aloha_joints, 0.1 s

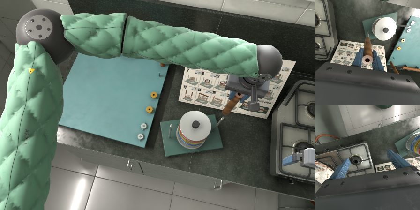R joints 102 82 -102 131 -89 89 -131, 548 -424 304, 0 0 -100, 0 100 0, 110. L joints 107 12 -102 97 105 -80 79, 704 -171 366, 0 0 -100, 6 100 0, 25. Torso joints 804. Camera 333 3 1088, 37 9 -93, 24 -97 0
[1.859, 0.208, -1.780, 1.691, 1.828, -1.390, 1.372, 0.23, 1.777, 1.425, -1.779, 2.289, -1.559, 1.548, -2.280, 1.00, 0.804]

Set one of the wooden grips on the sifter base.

[1.857, 0.209, -1.782, 1.702, 1.823, -1.386, 1.381, 0.00, 1.777, 1.425, -1.779, 2.289, -1.559, 1.548, -2.280, 1.00, 0.804]
